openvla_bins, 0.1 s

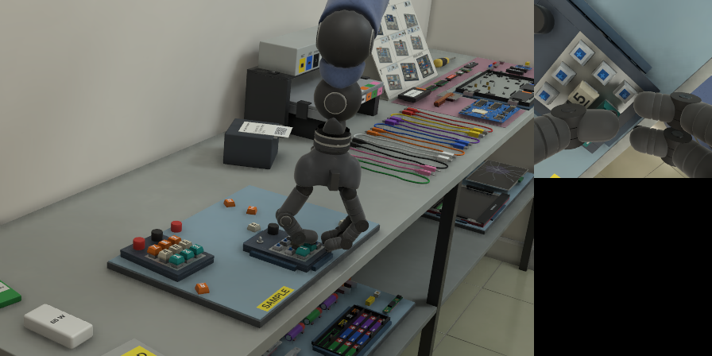R 88 115 1387, -10 93 36, 98 3 17, 9, tips 0 -14 153, 15 17 160, -15 17 160. Base. Camera 654, 7 -93 -37

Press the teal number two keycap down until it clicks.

129 124 127 129 128 126 31 128 126 130 128 129 128 128 130 129 128 128 128
